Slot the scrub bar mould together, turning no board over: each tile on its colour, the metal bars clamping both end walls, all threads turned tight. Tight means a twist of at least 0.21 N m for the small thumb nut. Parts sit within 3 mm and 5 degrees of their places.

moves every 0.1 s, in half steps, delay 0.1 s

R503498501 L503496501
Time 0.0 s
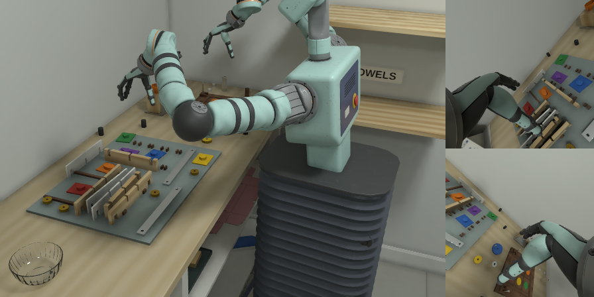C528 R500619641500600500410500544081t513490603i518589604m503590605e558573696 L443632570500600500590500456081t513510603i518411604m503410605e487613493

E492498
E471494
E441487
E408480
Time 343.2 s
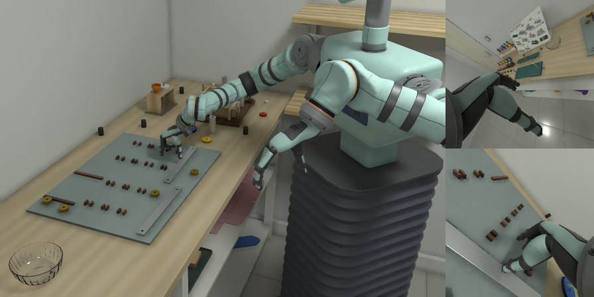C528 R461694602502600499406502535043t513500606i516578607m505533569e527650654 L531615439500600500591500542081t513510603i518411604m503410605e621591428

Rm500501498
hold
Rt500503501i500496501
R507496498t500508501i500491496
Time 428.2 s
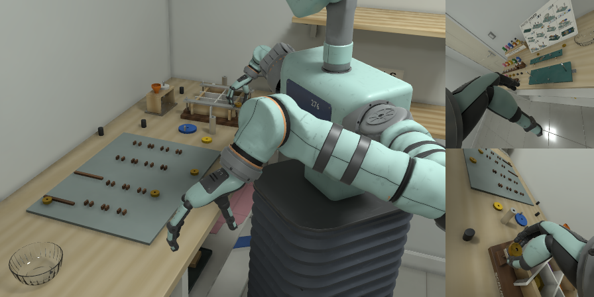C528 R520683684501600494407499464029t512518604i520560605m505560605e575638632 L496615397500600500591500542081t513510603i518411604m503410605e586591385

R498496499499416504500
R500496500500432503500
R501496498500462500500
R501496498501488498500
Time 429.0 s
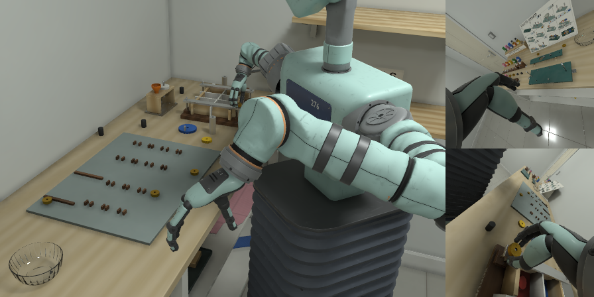C528 R519683684501600495443496418030t512518604i520561605m505561605e556630642 L496615397500600500591500542081t513510603i518411604m503410605e586591385

Rt500505500i500496500m500496500
R501498498500504500500
R501498498500514500500t500505500i500495500m500496500
R501496498501526498500t501500500i500498500
R501496498500548497500t502514496i499494498m500495498e548522479
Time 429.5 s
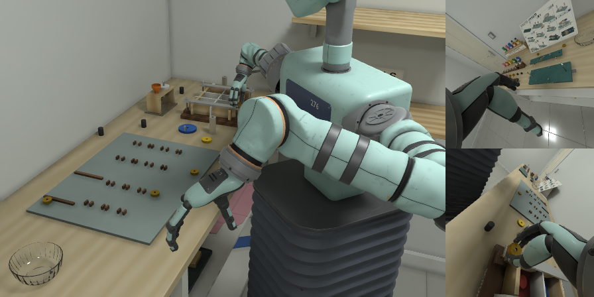C528 R519683684501600495437497422023t512521605i520557605m505557605e560631640 L496615397500600500591500542081t513510603i518411604m503410605e586591385

R501498498501576496500t504528489i498488496m500489495
R501498498501594496500t505534485i498485495m499487494
R501496496501598496500t505531486i498486495m499489495
R501496496501598496500t506530487i498485495e572528445
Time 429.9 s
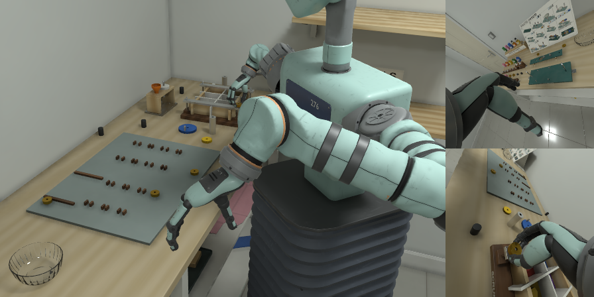C528 R520683684502600494404500471018t510524604i520555605m505554603e576638632 L496614397500600500591500542081t513510603i518411604m503410605e586591385

R500496497503598497500t507527489i498486496m500490496
R497496497503598497500t507524491i498488496m501491497e550516453
R498496496501598496500t506521492i498490497m501493498
R498496496501598496500t506518494i498492498m500494499e514528467
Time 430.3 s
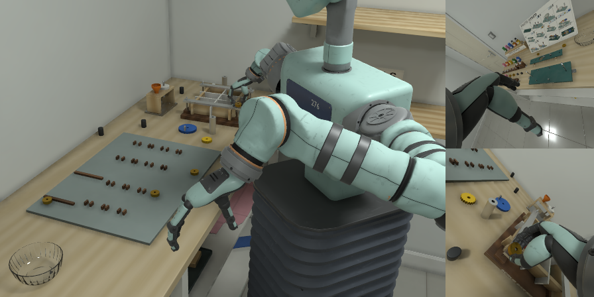C528 R520683684502600494410504544018t510524604i520555605m505554604e588641622 L496615397500600500591500542081t513510603i518411604m503410605e586591385

R497496497501598496500t506515495i499493498m500495498e490544474
R497496497501598496500t505513496i499494498m500496498
R497498497502598494500t505512497m500496499e465532502
R496496499501598493500
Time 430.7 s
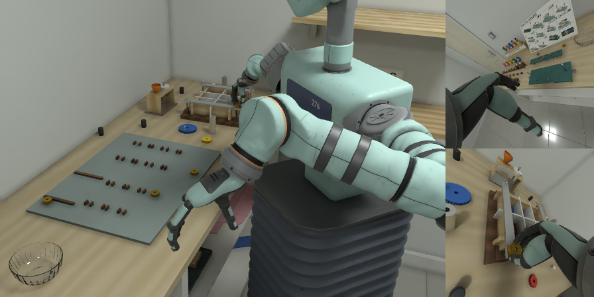C528 R520683684500600494464506593019t511524604i520556605m505555604e584649619 L496615397500600500591500542081t513510603i518411604m503410605e586591385

R496496499501600493500t504516495i498492498m500495498
R496496499502594494500t505519494i498491498m500494498
R497496500502586494500e413536512
R497496500499562494500m500494498
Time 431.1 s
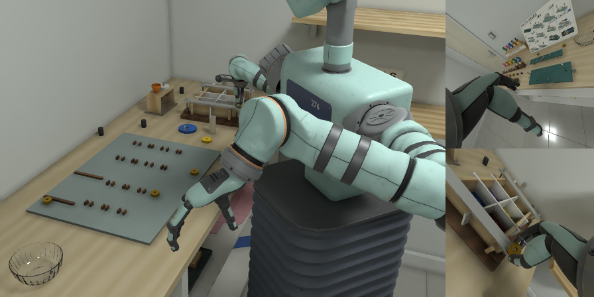C528 R520683684499600495535505594019t512523604i519556605m505555604e568657621 L496615397500600500591500542081t513510603i518411604m503410605e586591385

R497496500501528496500
R497496500500508497500
Rt505517495
hold
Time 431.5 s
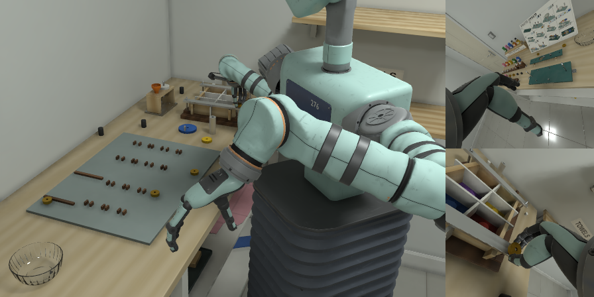C528 R520683684500600495554504584019t512524604i519556605m505555604e563659621 L496615397500600500591500542081t513510603i518411604m503410605e586591385

hold
R500498500500500500500t504516495i499492498m500495498
hold
hold
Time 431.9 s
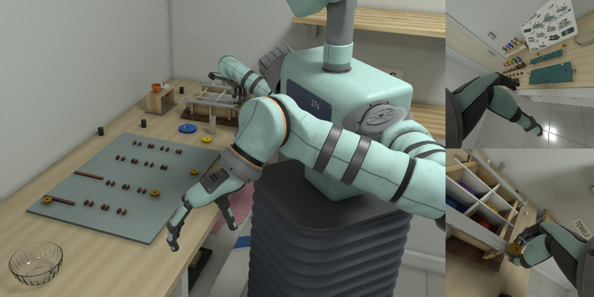C528 R520683684500600495554504584019t512524604i519556605m505555604e563659621 L496615397500600500591500542081t513510603i518411604m503410605e586591385

hold
R499496502500482500500t502510498i500495499m500497499
R499496502499462502500t500502500i500499500m500499500
R499496502497434503500t500499500i500501500m500501500
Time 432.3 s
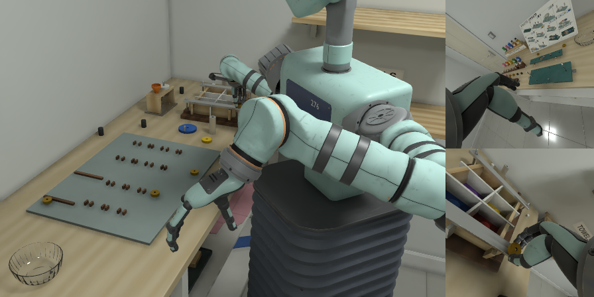C528 R520683684500600495542504591020t512523605i520556605m505555605e568656622 L496615397500600500591500542081t513510603i518411604m503410605e586591385

R499498502496410505500t500499500i500502500m500502500
R500498500498402506500t500499500i500502500m500502500
R500496500499400507500t500498500i500503500m500503500
R500498500499398507500t500497500m500503500
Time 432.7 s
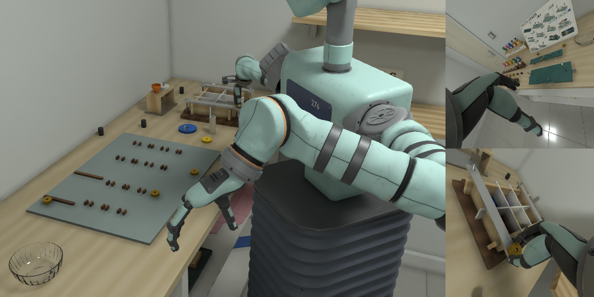C528 R519683684501600494471506596025t512521605i520559605m505558605e585646620 L496615397500600500591500542081t513510603i518411604m503410605e586591385

R500498500499398507500i500501500m500502500e528470500
R502498501499400507500m500501500e508480509
R502498501498400506500
R502498501498400506500t501499500e472488531
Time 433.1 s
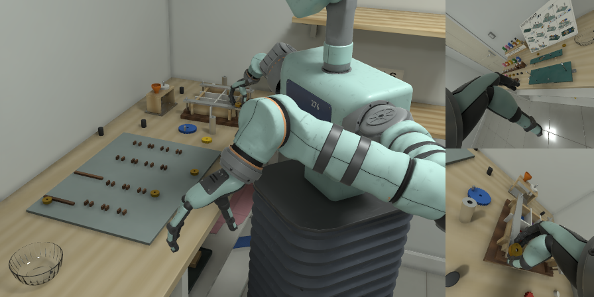C528 R520683684502600494413504548029t512519605i520560605m505560605e588640622 L496615397500600500591500542081t513510603i518411604m503410605e586591385

R500498500498400506500
R498496499498400506500
R498496499499398507500
R498498499499398507500
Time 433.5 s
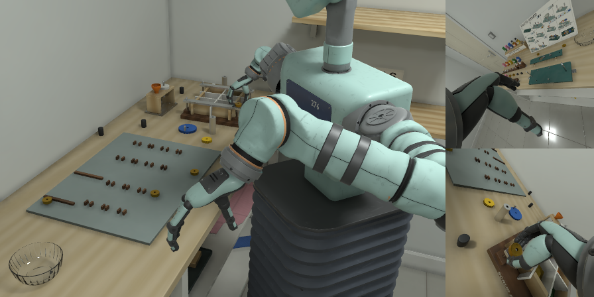C528 R520683684501600494403499474030t513518605i520560605m505560605e576637632 L496615397500600500591500542081t513510603i518411604m503410605e586591385

R500496500499402504500m500501501
R500496500500414503500
R498496499500432503500
R500496500500462500500
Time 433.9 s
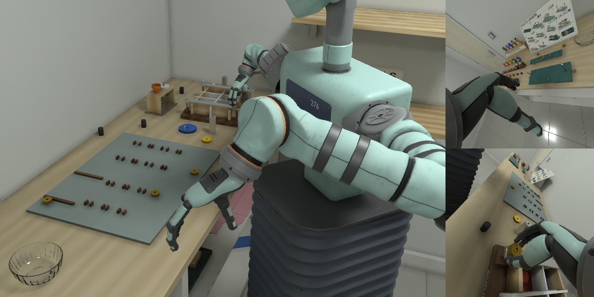C528 R519683684500600495435496424030t513518605i520560605m505561606e562632640 L496615397500600500591500542081t513510603i518411604m503410605e586591385

R501496498
hold
hold
hold
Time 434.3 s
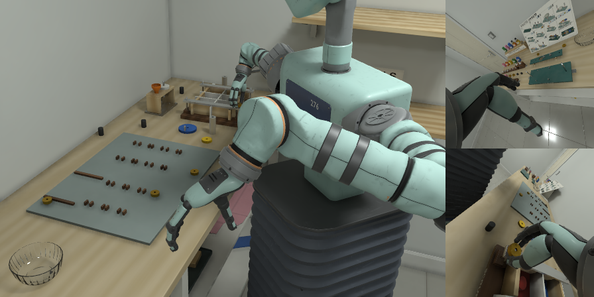C528 R519683684501600495443496418030t513518605i520560605m505561606e556630642 L496615397500600500591500542081t513510603i518411604m503410605e586591385

hold
hold
R501498498
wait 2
R501496498500502500500t500504500i500497500m500496500
R501496498500506500500t500506500i500495500m500494500
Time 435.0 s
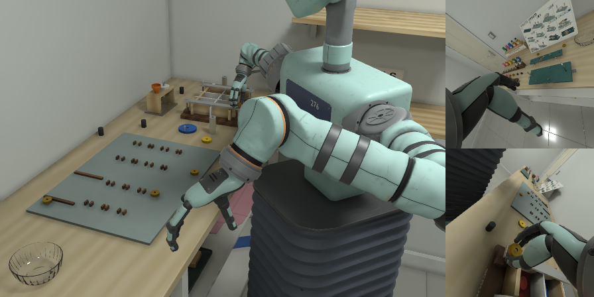C528 R519683684501600495442496418029t513518605i520560605m505560606e557630642 L496615397500600500591500542081t513510603i518411604m503410605e586591385

R501496498501520498500t500506500
R501496498501536498500t500504499i500499500m500498499
R503498500500562497500t501514496i499495498m500494497e558528472
R503498500501586496500t503522492i499491497m500490495
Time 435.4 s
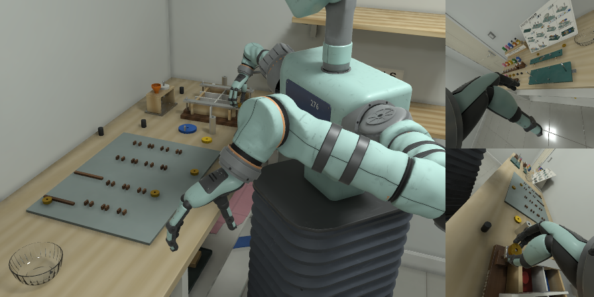C528 R520683684502600494421498438022t512522605i520557605m505557605e565633638 L496615397500600500591500542081t513510603i518411604m503410605e586591385

R501496498501596496500i499490497
R501496498501598496500t504522492i499489497m500489496
R501496498503598497500i498488497e568522447
R501496498503598497500i498489497
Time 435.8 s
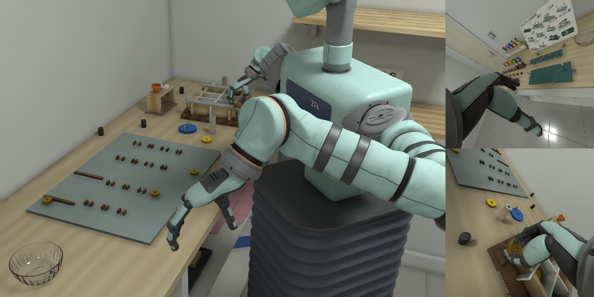C528 R520683684502600494400502507019t512524604i521556605m505556605e582639627 L496615397500600500591500542081t513510603i518411604m503410605e586591385

R500496497501598496500t503520493e536530452
R501496498501598496500t503518494i498490497m500490497e519534461
R500496500501600496500t503517495i498491498m500491497
R500496497501598496500t503515495i498492498m500492497e494520488
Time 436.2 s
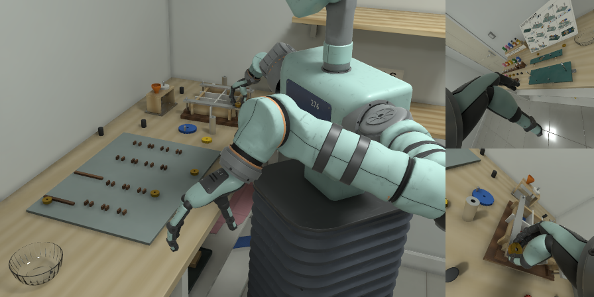C528 R520683684501600494433505574020t513523604i520556605m505556605e588644620 L496615397500600500591500542081t513510603i518411604m503410605e586591385

R501496498501598496500t503514496m499493498
R500498500501598493500t503512496i499493498m499494498
R498496499501598493500t502512497e441534516
R500496497501596493500
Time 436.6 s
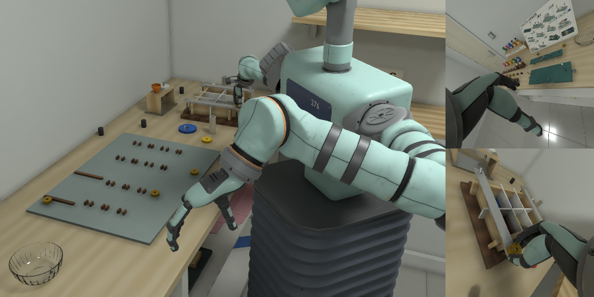C528 R520683684500600494492506599020t513523604i520556605m505555605e583648620 L496615397500600500591500542081t513510603i518411604m503410605e586590385

R500496500501590493500t501514496e425530519
R500496500499578494500
R501496498499544494500t502515496
R501496498500514497500
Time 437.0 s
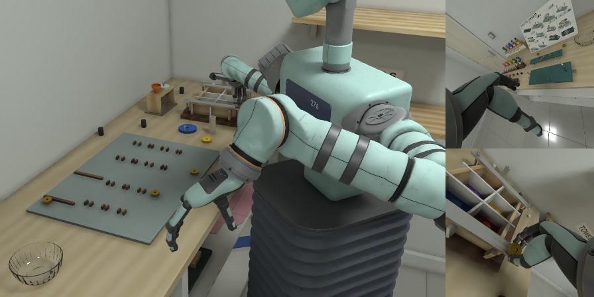C528 R520683684500600495552504585020t512523604i521556605m504555605e566657623 L496615397500600500591500542081t513510603i518411604m503410605e586591385

Rt503512497i498494499m501496499
Rt503509498i498495499m501497499
hold
R500496500t502509498
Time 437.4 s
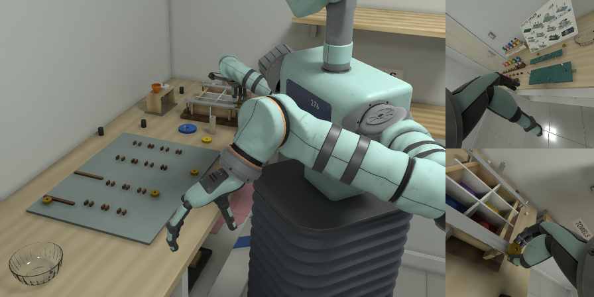C528 R520683684500600495553504585021t513522605i519557605m505555605e565657623 L496615397500600500591500542081t513510603i518411604m503410605e586591385

Rm500497499
R499494502i500495499
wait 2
R500496500500484500500t501508498i499496499m500498499
R499496502499464502500t500503500i499499500m500499500
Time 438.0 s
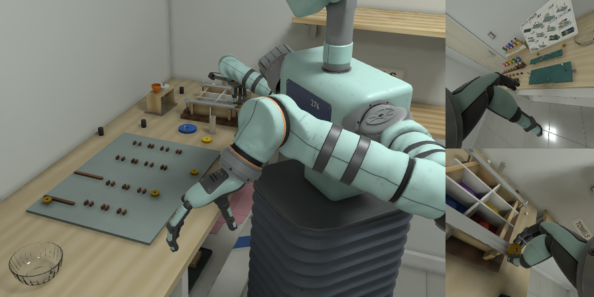C528 R520683684501600495549504587021t513522605i520556605m505555605e567656623 L496615397500600500591500542081t513510603i518411604m503410605e586591385

R499496502499436504500t500499500i500501500m500501500
R500496500498410506500t500499500i500502500
R501496498498400506500t500498500i500502500m500502500
R501496498499398507500t500498500i500503500m500503500
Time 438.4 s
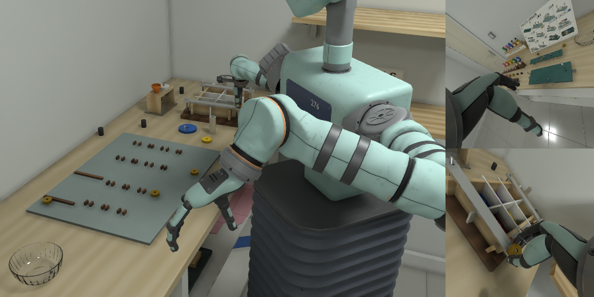C528 R519683684501600494500506600024t513520605i520558605m505557605e578649622 L496615397500600500591500542081t513510603i518411604m503410605e586591385

R502496501499398507500t500497500i500503500m500504500e539482483
R502498501499400507500i500502500e514498488
R502498501499400507500e502492504
R502498501498400506500
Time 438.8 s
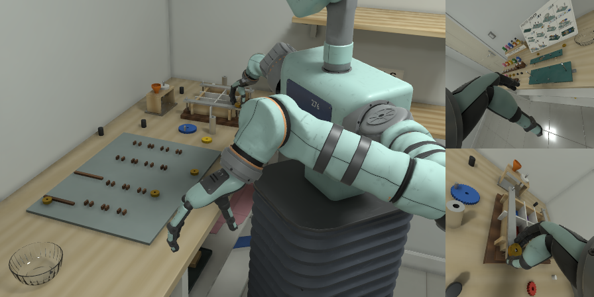C528 R519683684501600494424505564031t513517605i520561605m505561606e587643620 L496615397500600500591500542081t513510603i518411604m503410605e586590385

R502498501498400506500t500500499e474486533
R500498500499400507500
R498498499499398507500
R498496499499398504500
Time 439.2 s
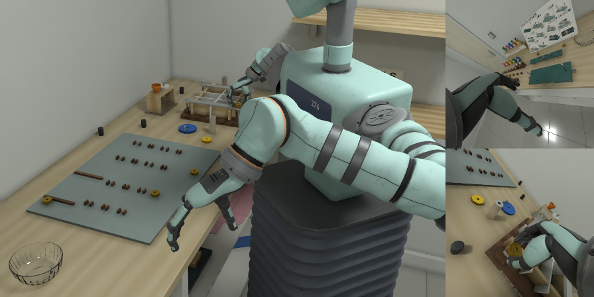C528 R520683684501600494400501493031t513518604i520561605m505561606e579639629 L496615397500600500591500542081t513510603i518411604m503410605e586591385

R498496499499400504500
R498496499499402504500
R498496499499414504500
R500496500500432503500
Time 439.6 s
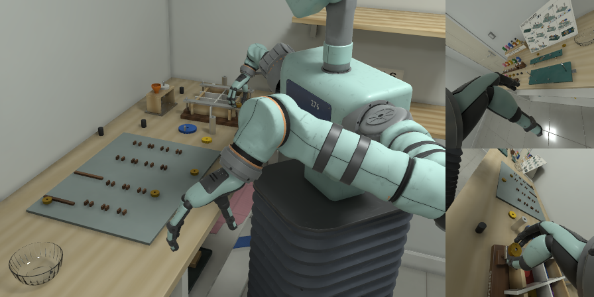C528 R519683684500600494430496429031t513517604i520561605m505561606e561632640 L496615397500600500591500542081t513510603i518411604m503410605e586591385

R501496498500462500500
hold
hold
hold
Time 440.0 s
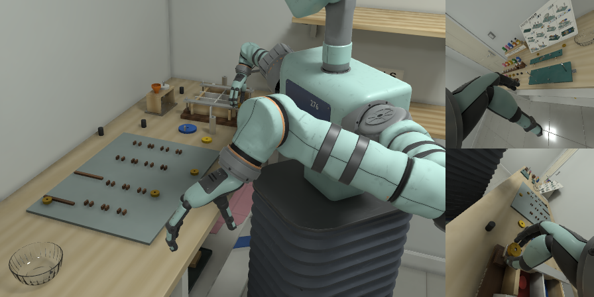C528 R519683684501600494443496418031t513517604i520561605m505561606e556630642 L496615397500600500591500542081t513510603i518411604m503410605e586591385

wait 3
R501498498
hold
hold
R500498497500502500500t500502501i500497500m500497500
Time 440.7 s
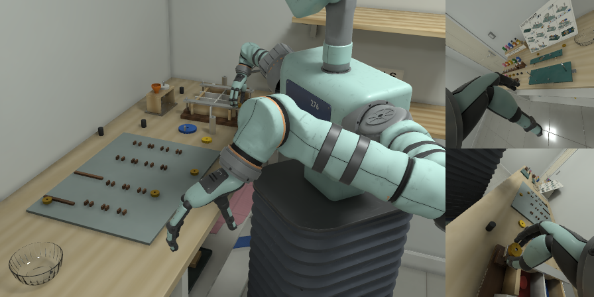C528 R520683684501600495443496418031t513517604i520561605m505561606e556630642 L496615397500600500591500542081t513510603i518411604m503410605e586591385

R500498497500506500500t500504501i500495500m500494500
R501496498500520500500t500504500i500495500
R503496500501536498500t500506500i500496500m500496500
R503498500501562496500t500509498i500497499m500497498e560526474
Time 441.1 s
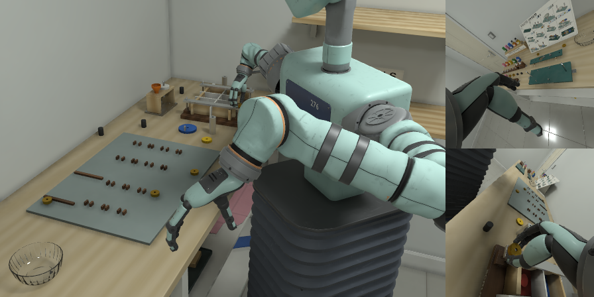C528 R519683684501600495431497428023t512520605i520556606m505556606e561632640 L496615397500600500591500542081t513510603i518411604m503410605e586591385

R501496498501586496500t502518494i499492497m500493496
R501496498501596496500t503524491i499489496m500490495
R501496498503598497500t504522492i499490497e575534445
R501496498503598497500t504524492i498488497m499488496
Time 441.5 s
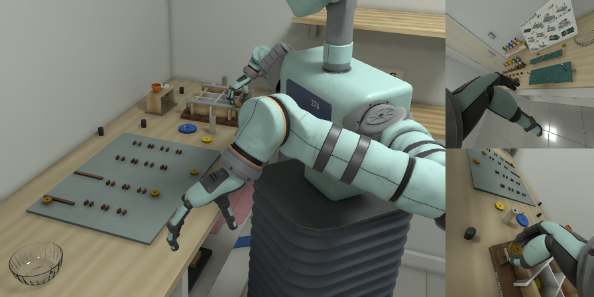C528 R520683684502600494401501490019t512523604i521555605m506556604e578639630 L496615397500600500591500542081t513510603i518411604m503410605e586591385

R501496498501596496500
R501496498501596496500t503523492e544510461
R500496500501598496500t503520493i498490497m500490496
R500496500501598496500t503517495i499492497m500492497e514512480
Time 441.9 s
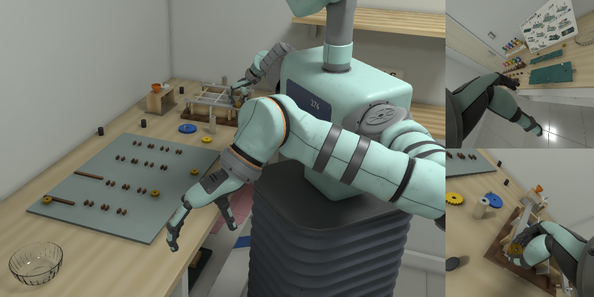C528 R520683684501600494420505560019t513523604i520555605m505555605e588641621 L496615397500600500591500542081t513510603i518411604m503410605e586591385

R498496499501598496500t502514496i499493498m500494498
R500496500501598496500t502513496i499494498e477526500
R500498500501598493500t502512497
R500498500501598493500i499495499m500494498
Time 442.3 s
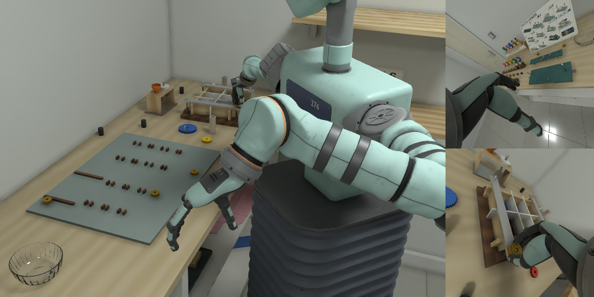C528 R520683684500600494473506596020t513522604i520555605m505555605e586645620 L496615397500600500591500542081t513510603i518411604m503410605e586591385

R500496500501596493500t502514496i499494498
R500496500501590493500i499493498m500493497e415544513
R500496500499578494500t502515496
R500496500499546494500
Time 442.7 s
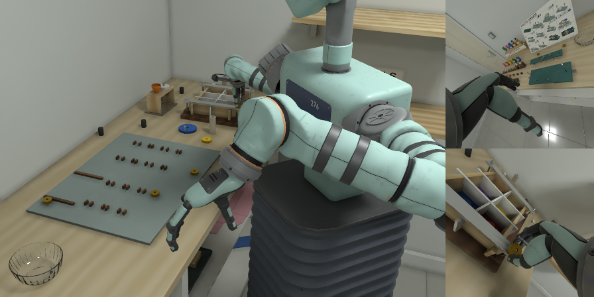C528 R519683684499600495541505591020t513522604i520554605m505555605e572653623 L496615397500600500591500542081t513510603i518411604m503410605e586591385

Rt502516495
R501496498498502499500t503516495m500492497
Rt503514497i499494499m500493498
R501496498498498499500t502508498i499497499m500496499
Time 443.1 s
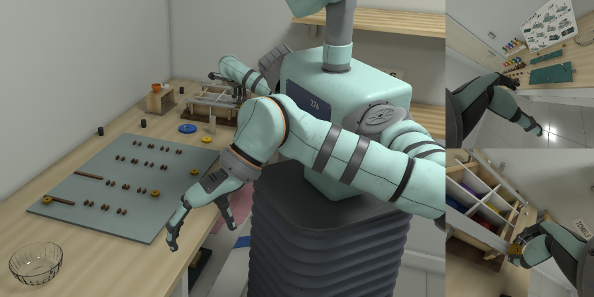C528 R519683684500600495553504585020t513522604i521555605m506555605e565657623 L496615397500600500591500542081t513510603i518411604m503410605e586591385

R500496500500484500500t500503500i500499500m500499500
R500496500499464502500t499500500i500500499m500500499
R501496498497436503500t499499500i500501500m500501500
R501498498498412506500t500499500i500502500m500502500
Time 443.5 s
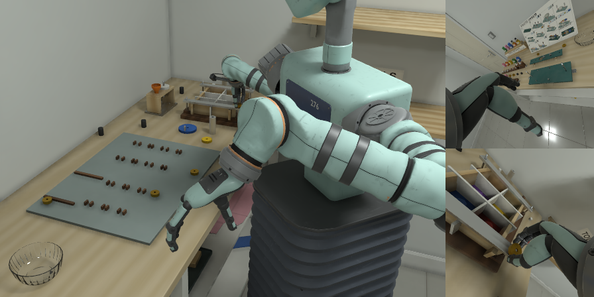C528 R519683684501600494528505596023t513521605i521556605m505557605e574652623 L496615397500600500591500542081t513510603i518411604m503410605e586591385

R501498498499402507500t500498500i500502500m500502500
R501498498499398507500t500497500i500503500m500503500
R501496498499398507500e541478484
R502496501499400507500i500501500e517496488
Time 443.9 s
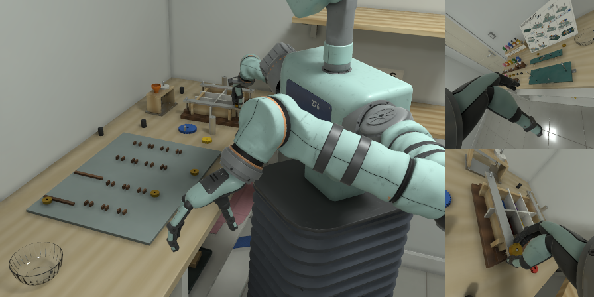C528 R519683683501600494453506588029t512518605i521559605m505560605e587644620 L496615397500600500591500542081t513510603i518411604m503410605e586591385

R502498501499400507500i500501500
R502498501498400506500e490482522
R502498501498400506500
R499498502499398507500e456488542
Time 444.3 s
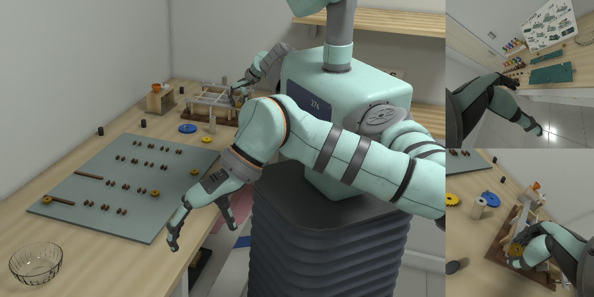C528 R520683684502600494409504540030t512518605i521560605m505560606e587642622 L496615397500600500591500542081t513510603i518411604m503410605e586591385

R497498500499398507500
R498496499498398506500
R498496499499400504500
R498496499501402506500
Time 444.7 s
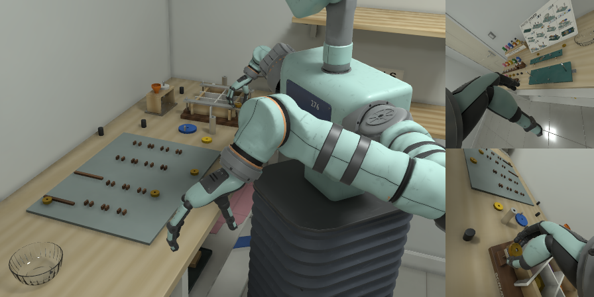C528 R519683684501600494407499464030t512518605i521560605m505560606e575638632 L496615397500600500591500542081t513510603i518411604m503410605e586591385

R501496498500416503500
R501496498500432503500
R501496498500462500500
R501496498501488498500
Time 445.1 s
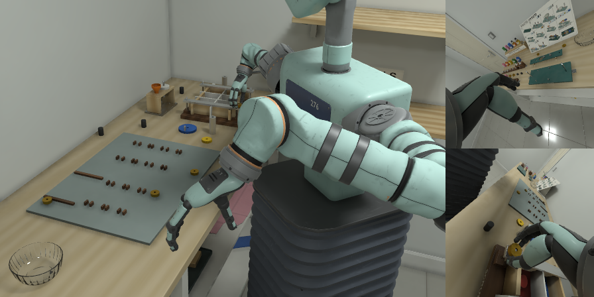C528 R519683684500600495442496418030t512518605i521560605m505560606e557631641 L496615397500600500591500542081t513510603i518411604m503410605e586591385

R501496498
hold
Rt500505500i499498501m500497500
R500498500500502500500t500507500i499496501m500494500
